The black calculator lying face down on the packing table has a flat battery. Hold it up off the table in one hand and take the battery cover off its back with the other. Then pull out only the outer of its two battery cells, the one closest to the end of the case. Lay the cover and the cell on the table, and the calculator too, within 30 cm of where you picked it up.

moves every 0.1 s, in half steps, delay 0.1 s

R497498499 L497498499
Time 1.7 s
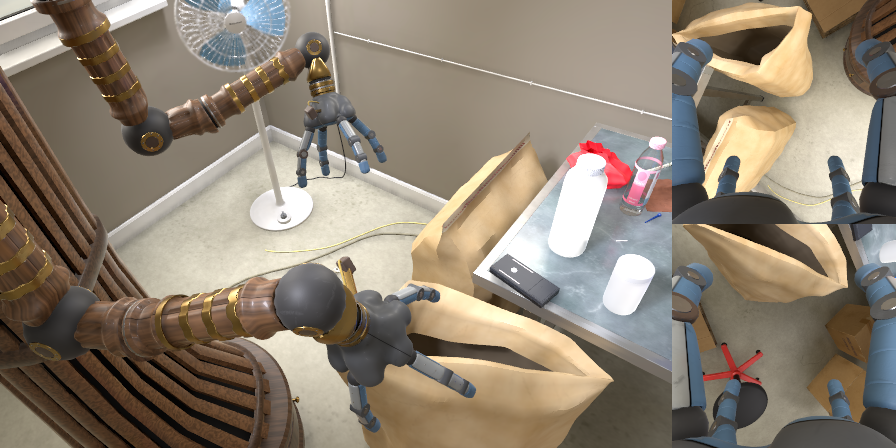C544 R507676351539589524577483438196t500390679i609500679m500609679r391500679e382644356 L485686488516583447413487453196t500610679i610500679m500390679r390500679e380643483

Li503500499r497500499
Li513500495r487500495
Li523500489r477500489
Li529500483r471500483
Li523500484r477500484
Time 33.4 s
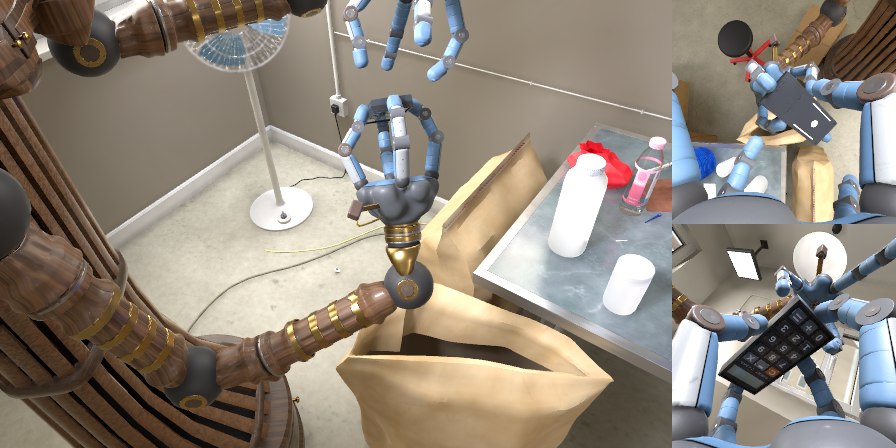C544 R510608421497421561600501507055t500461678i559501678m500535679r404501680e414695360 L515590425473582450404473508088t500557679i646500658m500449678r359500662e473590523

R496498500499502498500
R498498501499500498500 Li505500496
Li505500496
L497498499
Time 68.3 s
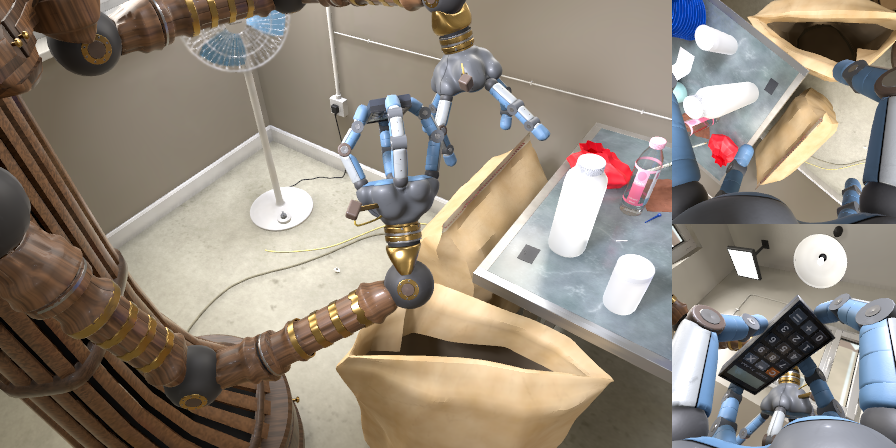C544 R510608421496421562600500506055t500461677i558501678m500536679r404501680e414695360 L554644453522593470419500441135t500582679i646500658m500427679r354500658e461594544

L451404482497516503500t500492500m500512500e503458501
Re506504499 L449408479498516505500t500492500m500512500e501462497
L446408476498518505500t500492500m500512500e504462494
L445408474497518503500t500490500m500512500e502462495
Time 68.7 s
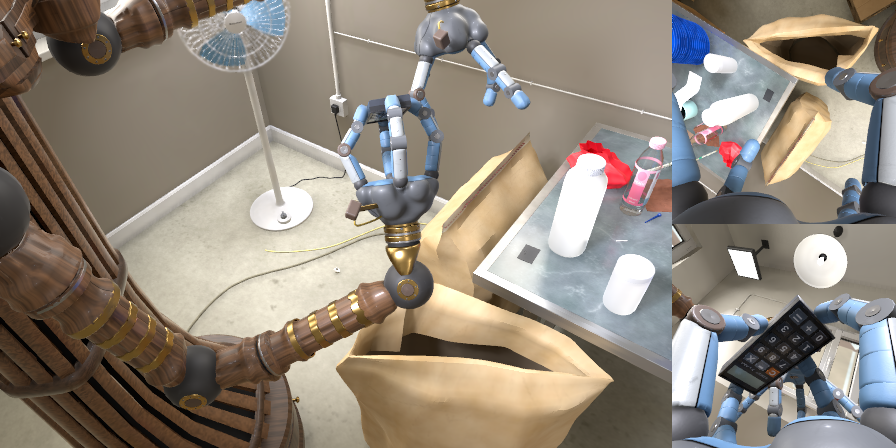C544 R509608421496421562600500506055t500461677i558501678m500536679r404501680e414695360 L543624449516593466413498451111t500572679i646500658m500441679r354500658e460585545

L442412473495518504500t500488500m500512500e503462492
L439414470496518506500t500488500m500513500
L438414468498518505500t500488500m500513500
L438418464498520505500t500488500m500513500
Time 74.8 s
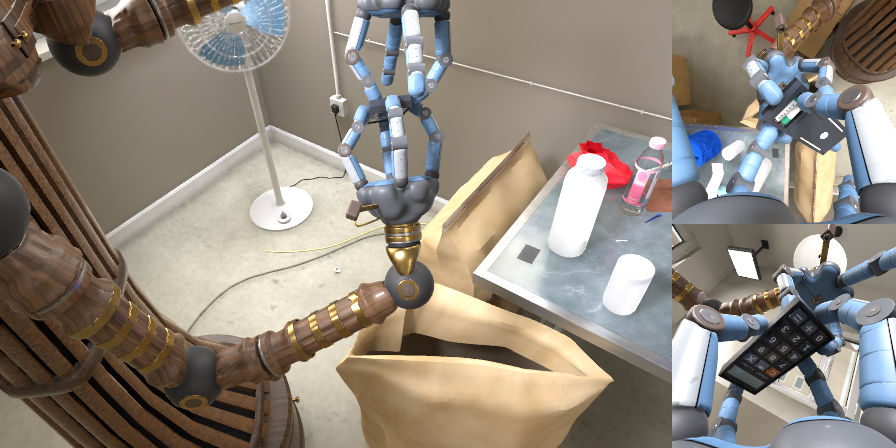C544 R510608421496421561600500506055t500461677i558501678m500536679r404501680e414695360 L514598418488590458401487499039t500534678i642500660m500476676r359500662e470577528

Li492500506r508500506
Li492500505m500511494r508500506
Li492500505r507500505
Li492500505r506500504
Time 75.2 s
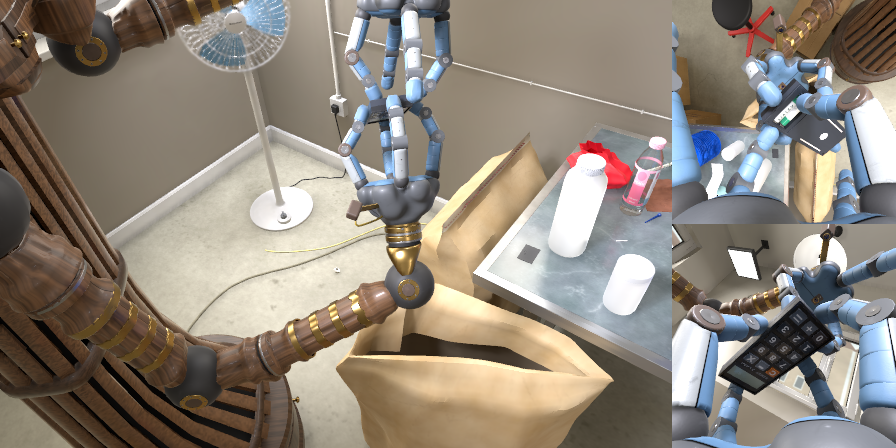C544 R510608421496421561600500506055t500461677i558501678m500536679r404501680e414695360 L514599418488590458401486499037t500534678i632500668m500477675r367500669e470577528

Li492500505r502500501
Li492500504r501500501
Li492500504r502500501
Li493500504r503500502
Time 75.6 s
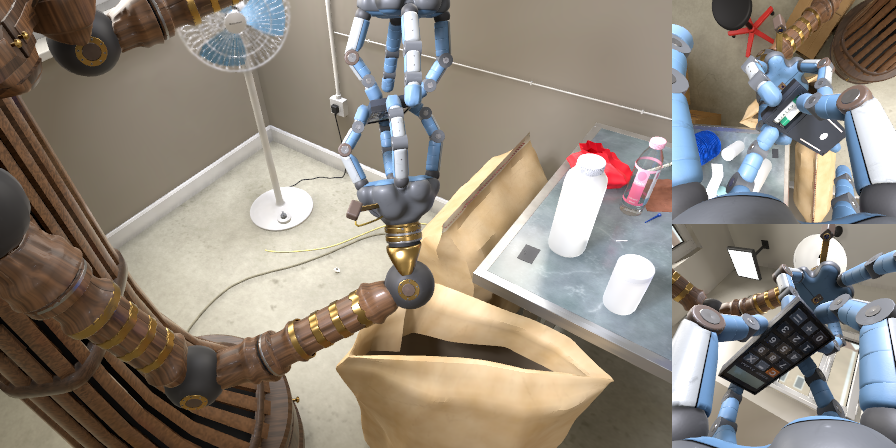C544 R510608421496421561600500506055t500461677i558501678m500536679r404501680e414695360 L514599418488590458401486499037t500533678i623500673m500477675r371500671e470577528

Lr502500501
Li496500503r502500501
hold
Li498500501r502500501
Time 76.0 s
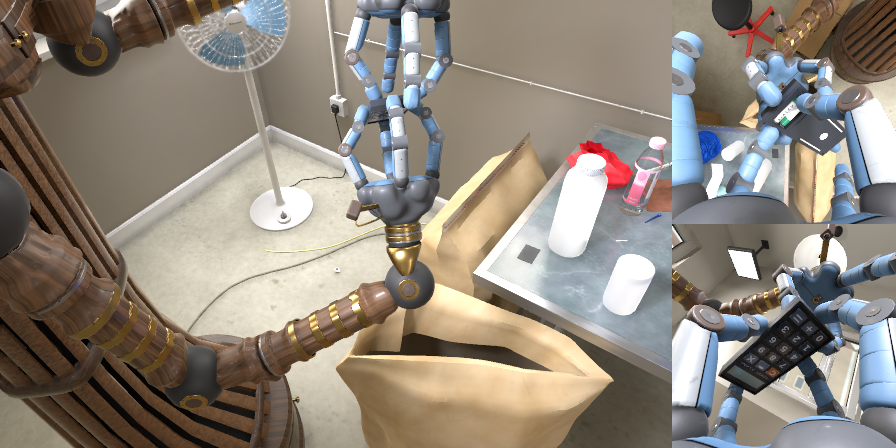C544 R510608421496421561600500506055t500461677i558501678m500536679r404501680e414695360 L514599418488590458401486499037t500533678i617500677m500477675r375500673e470577528

Lr503500501
hold
Lr503500501
Lr504500502
Lr505500502
Lr505500502
hold
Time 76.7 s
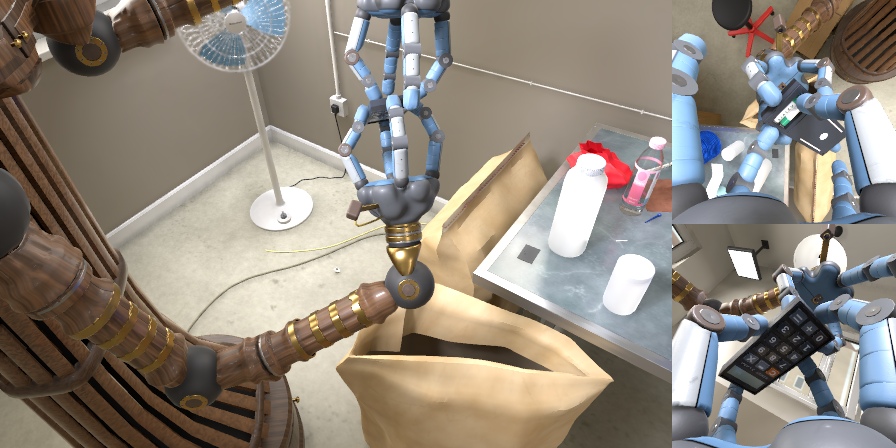C544 R510608421496421561600500506055t500462677i558501678m500536679r404502680e414695360 L514599418488590458401486499037t500533678i616500677m500477675r384500677e470577528

hold
hold
hold
hold
Rt499526488i455501482m503456474r552504498
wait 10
Rt499525488m502455473r552502498
hold
hold
hold
L500498500500502504500
L502498499499506507500
L503496501500508509500
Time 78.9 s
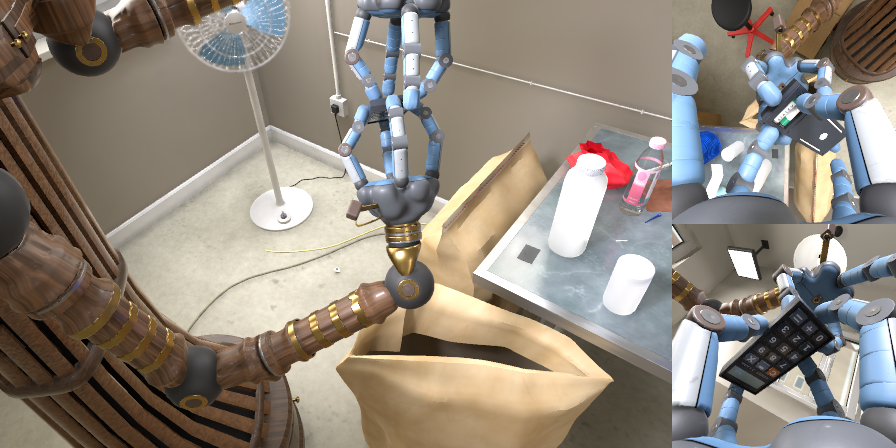C544 R510608421496421562600500506055t500462677i558501678m500536679r404502680e414695360 L514599418485589458401484501037t500534678i616500677m500477674r384500677e471578527

L503496501500510511500
L503496501499510513500
L503496501499510513500e512500473
L504496500499512513500
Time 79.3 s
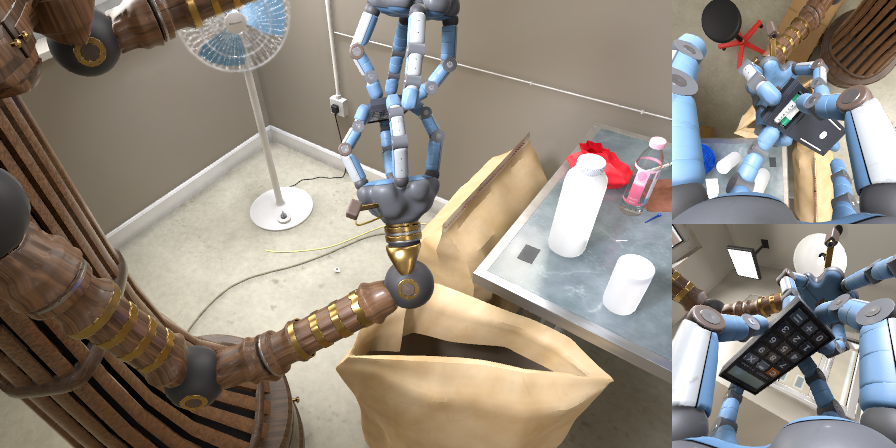C544 R510608421496421562600500506055t500462677i558501678m500536679r404502680e414695360 L514598419475587458403476508037t500534678i616500677m500478674r384500677e473578522

L505496502500512515500
L505496502499514518500e513488464
L507496501498514516500e511476465
L506496499498514516500
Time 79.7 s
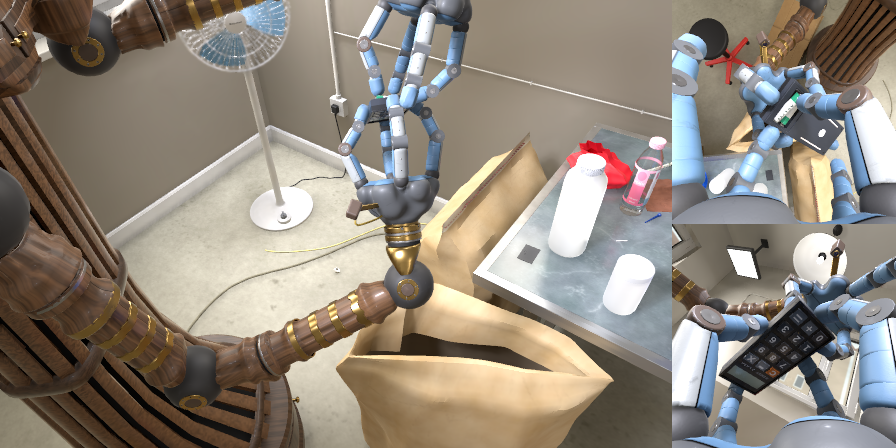C544 R510608421497421562600501506055t500462677i558502678m500536679r404502680e414695360 L515598419461583461408465518037t500534678i616500677m500478674r384500677e475576516

L505496502500512515500e514486457
L505496502500512515500e509480461
L503496501499512513500
Le509494470
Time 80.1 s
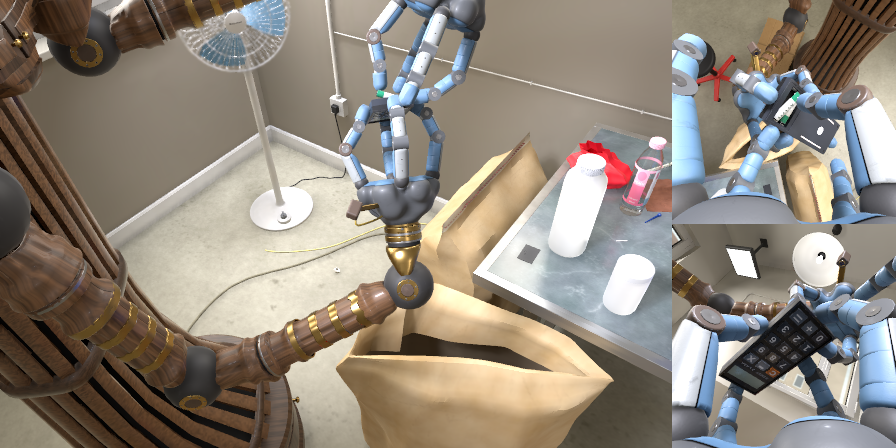C544 R510608421497421562600501506055t500462677i558502678m500536679r404502680e414695360 L516598419448578464415455526038t500535679i616500677m500477674r384500677e477574509

L500498500
hold
hold
hold
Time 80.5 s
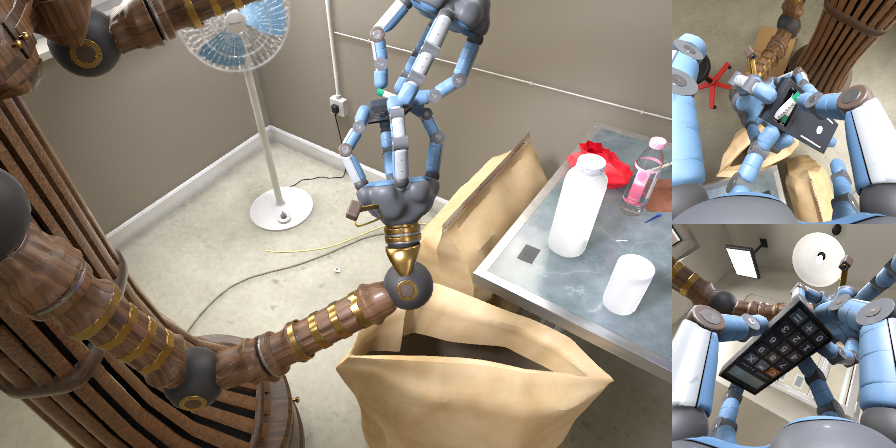C544 R510608421497421562600501506055t500461677i558501678m500536679r404502680e414695360 L516598419446577465416454528038t500535679i616500677m499477674r384500677e477573509

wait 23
Lt500487494i504500498m501507496r497500499
Lt500493497i516500491m501498500r485500492
Lt500500499i517500491m501489504r477500486
Lt500502500i521500487m501486505r478500486
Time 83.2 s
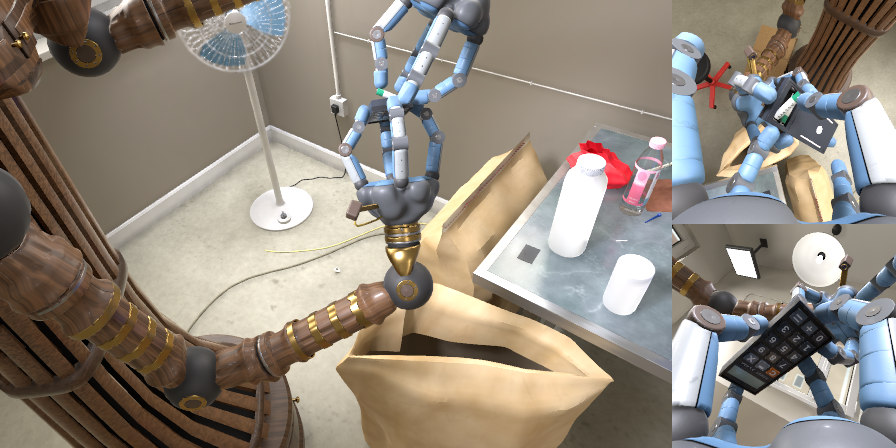C544 R510608421497421562600501506055t500462677i558502678m500536679r404502680e414695360 L516598419446577465416454528038t500535679i624500673m500477674r376500673e477573509

Lt500502500i517500488m500487504r484500489
Rt499525488i455502482m502455471 Li512500490m500493502r490500492
Li507500493
hold
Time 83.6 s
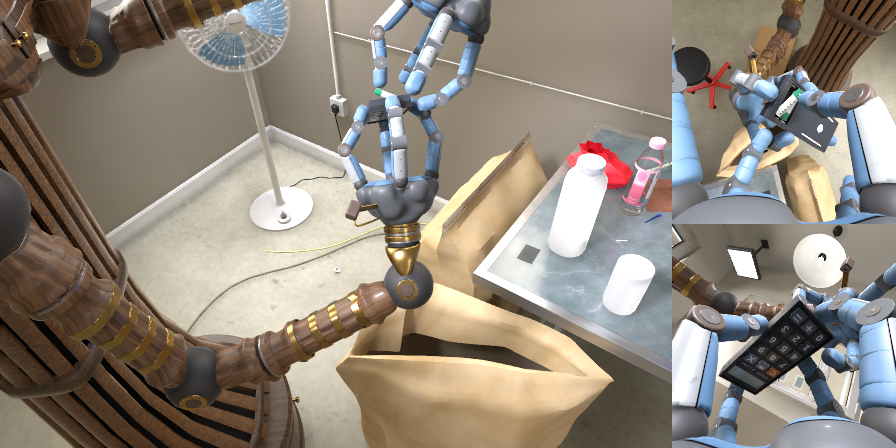C544 R509608421496421562600500506055t500461677i558501678m500536679r404502680e414695360 L516598419446577465416453528054t500537679i643500661m500463679r356500659e477573508

Li503500497
Li503500497
Li503500497
Li503500497
Li506500494
L498498501
hold
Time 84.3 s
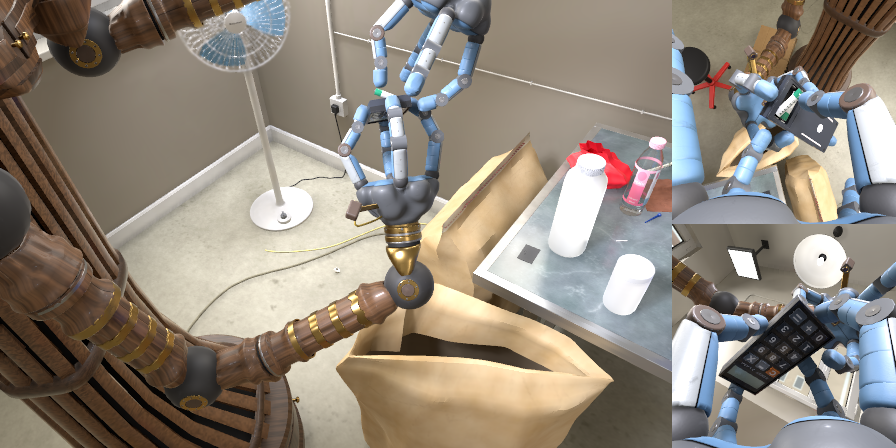C544 R509608421496421561600500506055t500461677i558501678m500536679r404502680e414695360 L516597419446577465416453528055t500537679i639500664m500463679r354500658e477573508

hold
L496498502
L493494505
Rt499526488i455503482m502455472r553501498 L492490508
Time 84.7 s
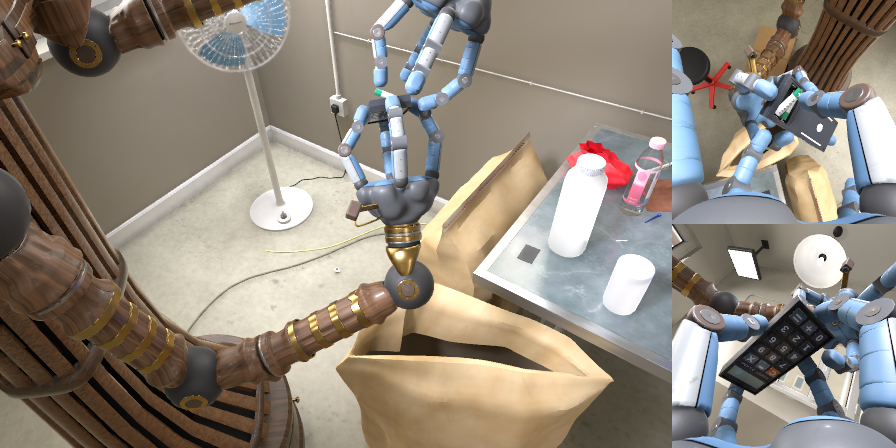C544 R510608421496421561600500506055t500461677i558501678m500536679r404502680e414695360 L516597420446577465416453528055t500537679i640500663m500463679r354500658e477573509

L492488508
L492488508
hold
hold
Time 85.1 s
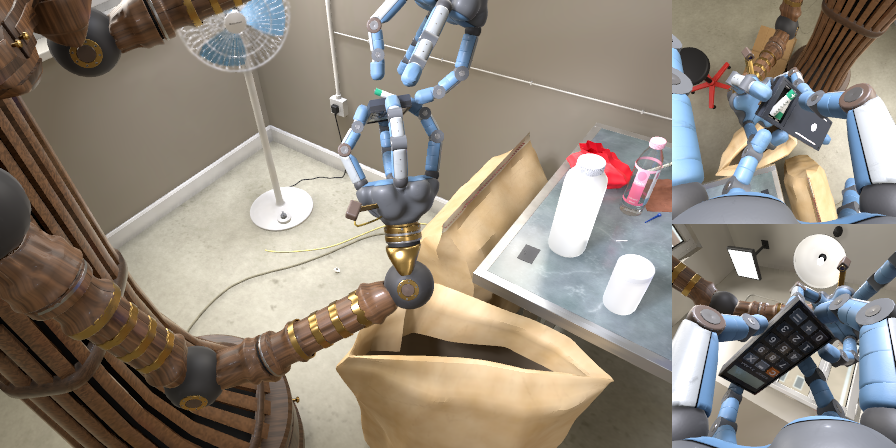C544 R509608421496421562600500506055t500461678i558501678m500536679r404501680e414695360 L515595421446577465416453528055t500537679i640500663m500463679r354500658e477572510

hold
L498490505t500494500m500506500
L497482514t500489500m500511500
L495476518498506495500t500488500m500512500
L494478516494510487500t500488500m500513500e492482512
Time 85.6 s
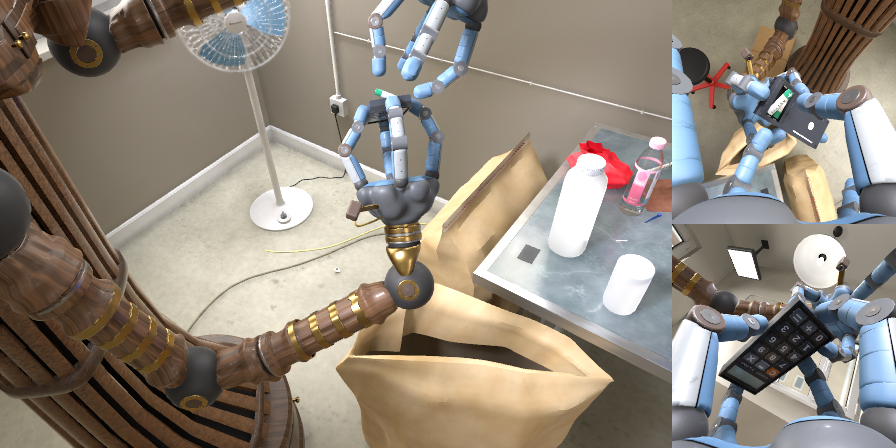C544 R510608421496421561600500506055t500461678i558501678m500536679r404501680e414695360 L515593423446577466416454528041t500530679i640500663m500469679r354500658e476571511

L491484510491514480500t500488500m500513500e489476520
L489492505489518474500t500492496i505500496m500512494r502500502e487476525
L487496499486522473500t500498500i506500495m500503499r499500500e490484522
L488496499487522475500t500497499m500505498r500501500e490496522
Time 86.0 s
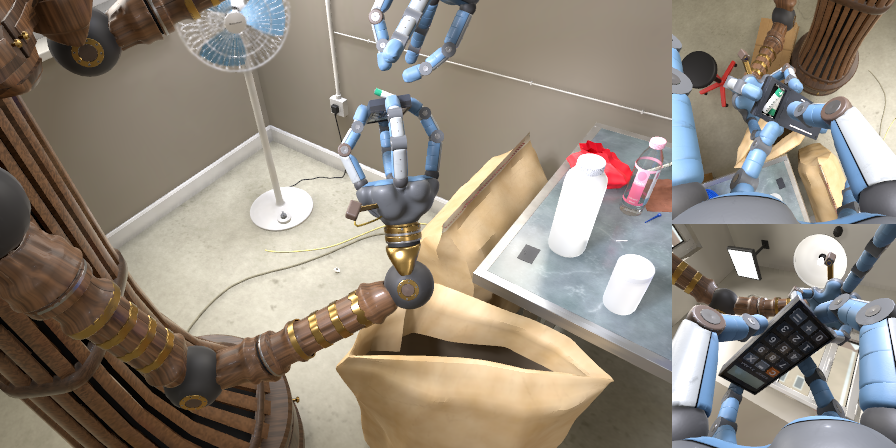C544 R509608421496421562600500506055t500461678i558501678m500536679r404501680e414695360 L514591425455582466414470542013t500517677i641500662m500484677r355500658e473566517

L488496499487520475500t500487494i501500499m500518491r503500502
L489496500488520473500t500500501i502500498m500499502r500500499
L487498501488520473500t500498499i500500499m500503499r498500498
L487496499486520473500t500498499i494500505m500503498r501500501
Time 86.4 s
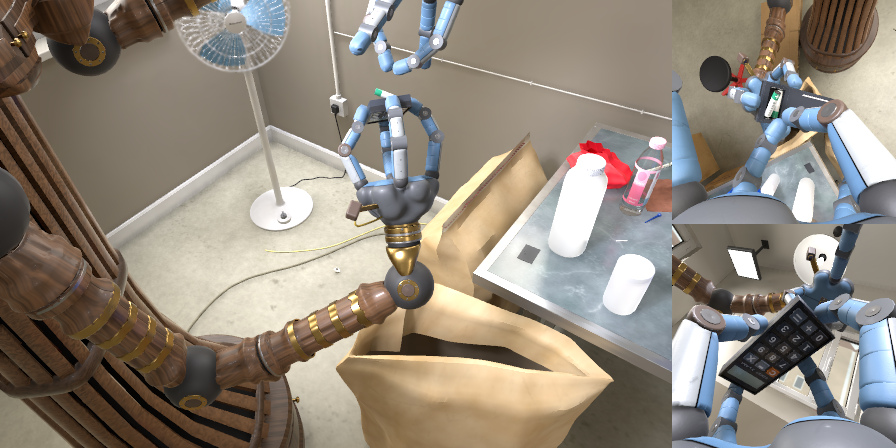C544 R510608421496421562600500506055t500461678i558501678m500536679r404501680e414695360 L513590425466587464418492557002t500512676i645500659m500491675r360500663e471567523

L487496499486520473500t500502502i501500499m500495503r497500497
L487498501487520475500t500504503r495500496e490514526
L487498499487522475500r495500496
L488498499488520473500
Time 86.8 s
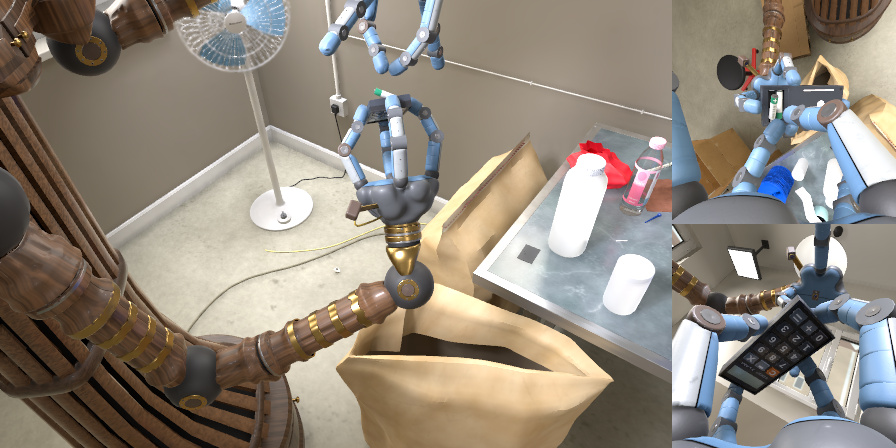C544 R509608421496421562600500506055t500461678i558501678m500536679r404501680e414695360 L511590425478589460429514569010t500515678i645500659m500486678r359500662e468570530

L488496499486520473500r496500496
L487498501487520475500
L487498501487520475500
L488498499488520473500
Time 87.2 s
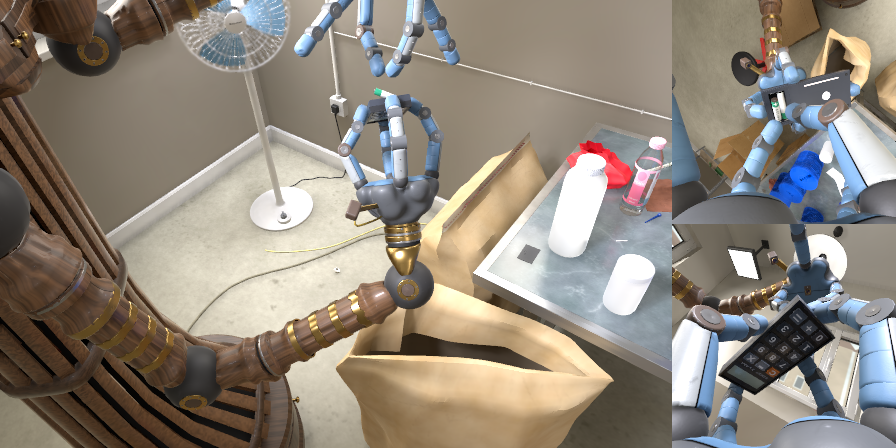C544 R509608421496421562600500506055t500461678i558501678m500536679r404501680e414695360 L509590425489588454445534577012t500516679i646500658m500484679r355500658e466576536

L488496499488522473500e487526525
L487498499487522475500e487534525
L487498501487520475500e494556516
L489500500487520475500
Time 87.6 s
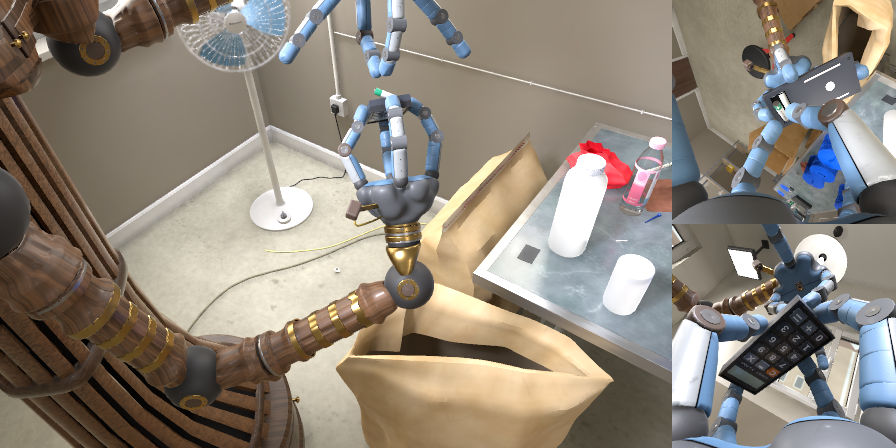C544 R509608421496421562600500506055t500461678i558501678m500536679r404501680e414695360 L507589425498584446467550580012t500516679i646500658m500484679r354500658e463584541

L491500500487520475500
L490500498489518474500
L490506491491516480500
L494514485494512485500
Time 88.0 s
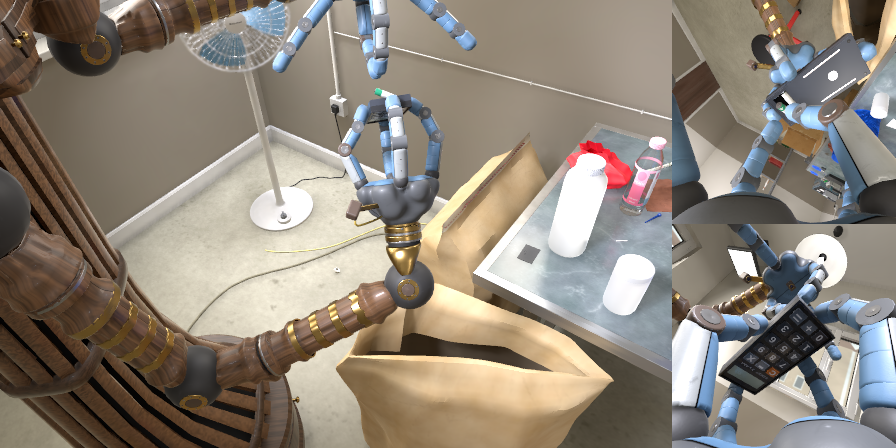C544 R510608421496421562600500506055t500461678i558501678m500536679r404501680e414695360 L506590425506579439489562578012t500516679i646500658m500484679r354500658e461593544

L498518481
L499516483
L497508488
L496502495
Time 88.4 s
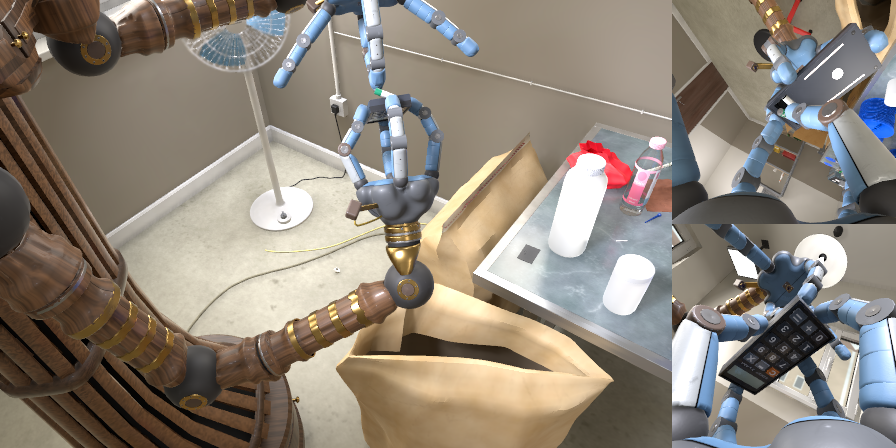C544 R510608421496421562600500506055t500461678i558501678m500536679r404501680e414695360 L506593421507577437495564577012t500516679i646500658m500484679r354500658e462597543

hold
hold
L498502496
L499504494
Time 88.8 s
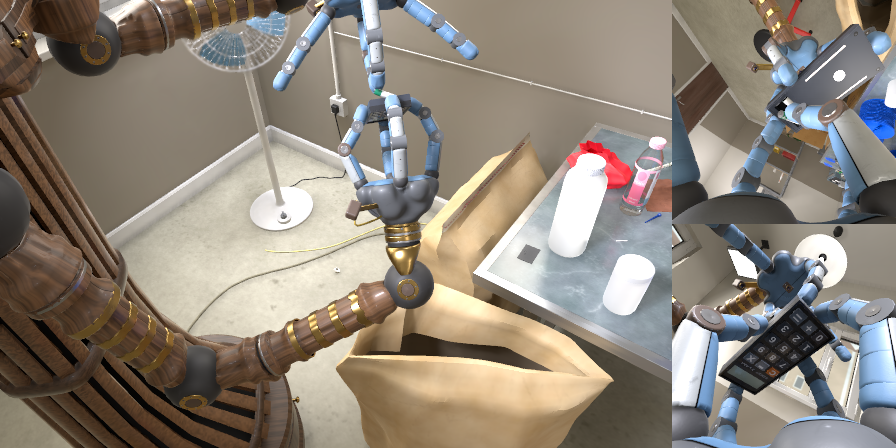C544 R509608421496421562600500506055t500461678i558501678m500536679r404501680e414695360 L506593421507577437495564577012t500516679i646500658m500484679r354500658e462597543

L499508492
L498510490
L498510490
L497506493
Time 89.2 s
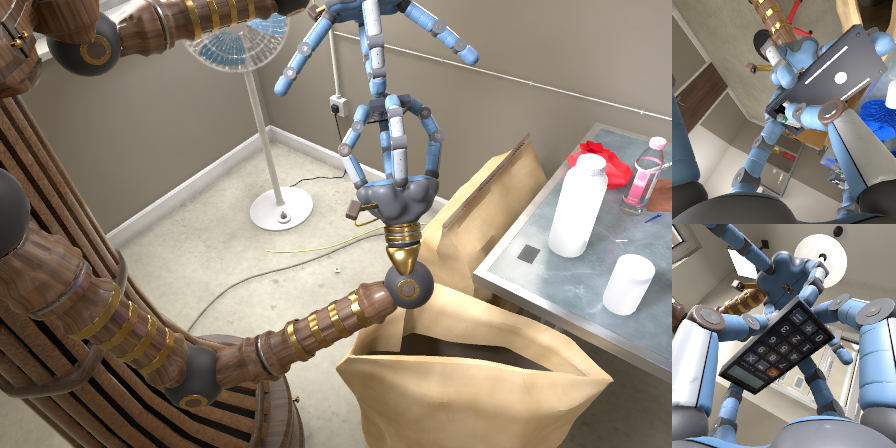C544 R509608421496421562600500506055t500461678i558501678m500536679r404501680e414695360 L506596420507577437495564577013t500516679i646500658m500484679r354500658e462598542

hold
hold
hold
L498498496t500495500m500505500
L498496495
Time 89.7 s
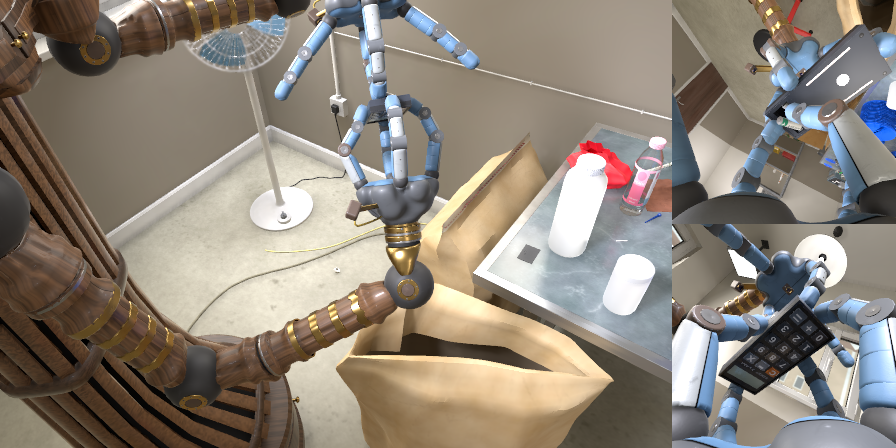C544 R509608421496421561600500506055t500461678i558501678m500536679r404501680e414695360 L506596419507577437495564577011t500515679i646500658m500485679r354500658e462598542

Lt500494500m500505500
Lt500494497m500508496r500500501
Lt500483488i495500505m500524483r505500505
Lt500473479i492500506m500538468r507500506
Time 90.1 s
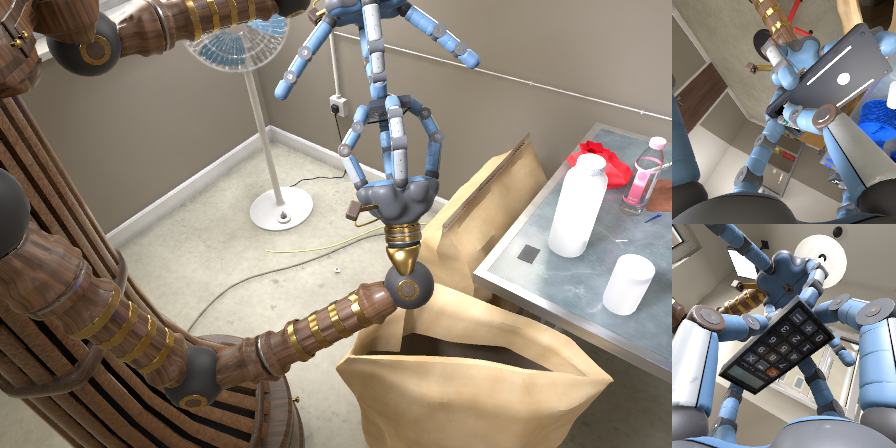C544 R509608421496421561600500506055t500461678i558501678m500536679r404501680e414695360 L506596419507577437495564577004t500512679i645500658m500488679r354500658e463598541

Lt500470477m500541464r509500508
Li492500506m500540466r509500507
Li492500506r508500506
Li492500505r508500506
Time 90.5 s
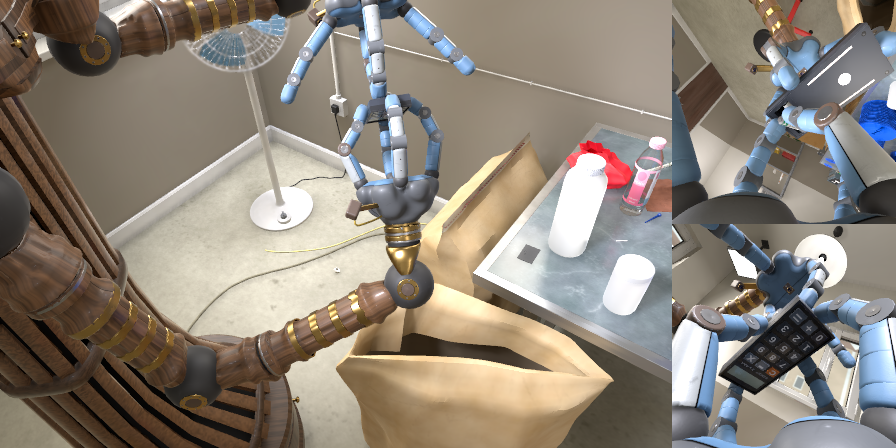C544 R509608421496421562600500506055t500461678i558501678m500536679r404501680e414695360 L506596419507577437495564577003t500511678i635500666m500489678r365500667e463598541

Li492500505r508500505
Li492500505
Li492500505r502500501
L497498497i491500505r504500502
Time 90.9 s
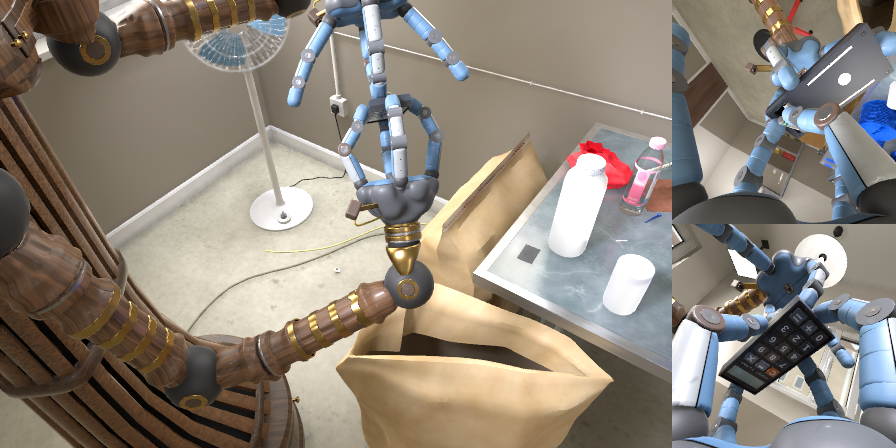C544 R509608421496421562600500506055t500461678i558501678m500536679r404501680e414695360 L506596419507577437495564577003t500511678i625500672m500489678r373500672e463598541

Li492500504r505500503
hold
Li495500502r504500502
hold
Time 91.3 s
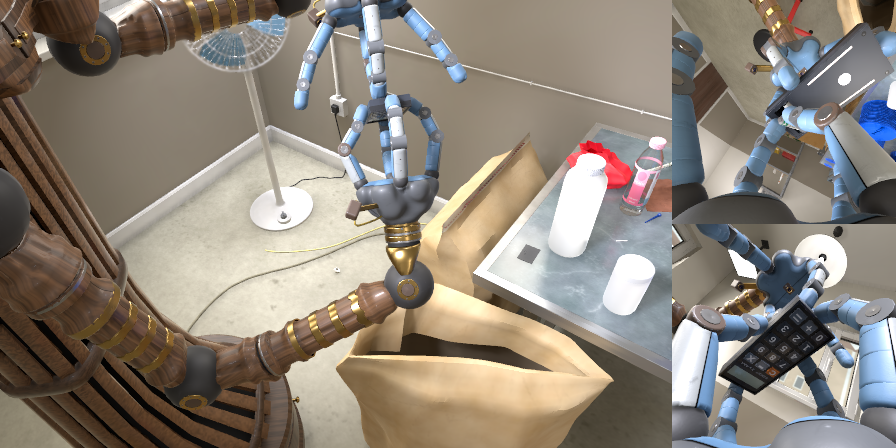C544 R509608421496421561600500506055t500461678i558501678m500536679r404501680e414695360 L506596419507577437495564577003t500511678i616500677m500489678r379500675e463598541

L497496499
L498494501r502500501
L497490503
L498488505
L497486508
